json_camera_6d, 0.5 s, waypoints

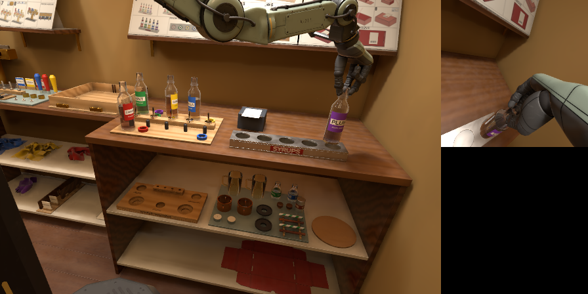R 416 -192 842, -2 89 46, 90 -19 40, 17, tips 20 38 148, 31 73 150, 7 74 150, -13 52 67. Base. Camera 439, 4 -89 -45
{"arm": {"position": [0.416, -0.192, 0.842], "rotation": [-0.443, -0.423, 0.790, 0.896, -0.192, 0.400], "gripper": 0.017, "thumb": [0.020, 0.038, 0.148], "index": [0.031, 0.073, 0.150], "middle": [0.007, 0.074, 0.150], "ring": [-0.013, 0.052, 0.067]}, "base": [0.000, 0.000, 0.000]}

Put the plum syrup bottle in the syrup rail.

{"arm": {"position": [0.429, -0.185, 0.846], "rotation": [-0.442, -0.422, 0.792, 0.897, -0.203, 0.393], "gripper": 0.002, "thumb": [0.022, 0.062, 0.139], "index": [0.028, 0.061, 0.146], "middle": [0.007, 0.062, 0.144], "ring": [-0.013, 0.052, 0.067]}, "base": [0.000, 0.000, 0.000]}
